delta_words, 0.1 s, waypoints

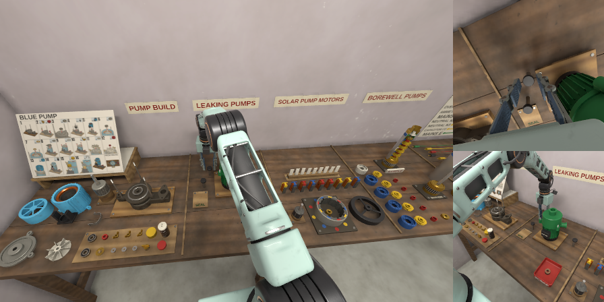R -92 709 677, 1 100 0, 100 -1 0, 42. Base. Camera 779, 0 66 75, 100 0 0

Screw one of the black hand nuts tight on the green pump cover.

R right 0 tipaway 0 B500500500
